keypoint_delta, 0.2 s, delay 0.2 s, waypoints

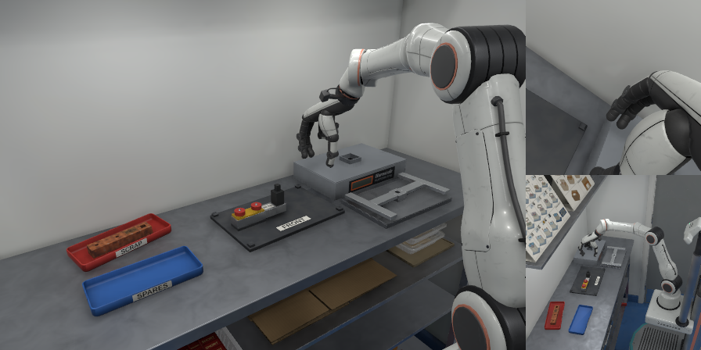R 151 404 1052, 0 100 -2, -55 2 84, 74, tips 22 19 177, 33 116 178, 9 114 178, -14 57 94, -30 55 85. Base. Camera 531, -1 40 92, 100 3 0

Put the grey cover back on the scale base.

R569510570497500509507500491t500504499i500492500m500495500l500500500 B500500500
